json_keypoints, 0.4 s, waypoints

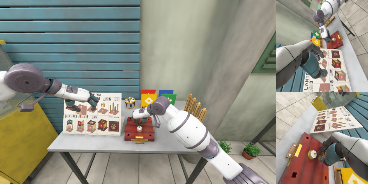R 723 -13 76, 31 -3 -95, 27 96 5, 5, tips 21 44 153, 34 69 155, 9 70 154. L 641 287 271, 37 14 -92, -36 93 0, 50, tips 21 -23 153, 34 -93 155, 9 -94 155. Base. Head 0 29. Camera 242 0 588, 88 0 -48, 0 -100 0
{"right": {"points": [686.0, -8.5, 189.9, 719.8, -24.5, 75.2, 726.4, -0.6, 76.5], "thumb": [21.5, 44.2, 153.1], "index": [34.5, 69.0, 155.2], "middle": [8.8, 69.9, 154.1]}, "left": {"points": [596.5, 270.3, 381.1, 628.6, 320.1, 271.0, 654.0, 254.6, 271.2], "thumb": [21.4, -22.5, 153.5], "index": [33.9, -92.8, 154.6], "middle": [8.9, -93.6, 155.0]}, "base": [0.0, 0.0, 0.000], "head": [0.001, 0.498]}

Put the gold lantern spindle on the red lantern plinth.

{"right": {"points": [685.9, -7.4, 179.2, 720.4, -22.1, 64.8, 725.7, -2.8, 65.7], "thumb": [24.5, 54.5, 150.1], "index": [32.4, 61.1, 152.3], "middle": [8.8, 66.8, 152.9]}, "left": {"points": [596.5, 270.3, 381.2, 628.5, 320.2, 271.1, 654.1, 254.4, 271.3], "thumb": [21.8, -22.0, 153.5]}, "base": [0.1, 0.2, 0.000]}
